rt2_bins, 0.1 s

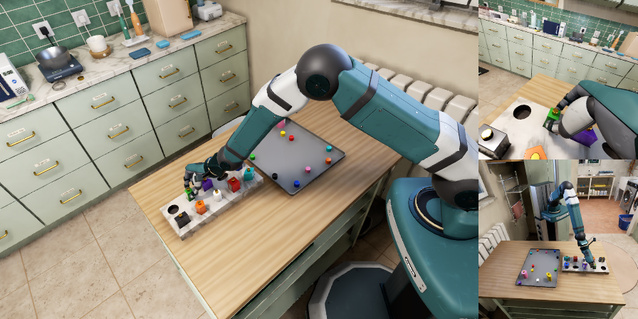R 692 -230 822, 36 28 -89, 63 -78 1, 8, tips 17 29 124, 16 62 126, 7 44 67. Base. Camera 438 335 1550, 9 -69 -72, -100 -4 -9

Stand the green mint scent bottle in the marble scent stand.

0 128 128 128 128 128 128 255 128 125 129 127 131 129 128 128 128 128 128 128
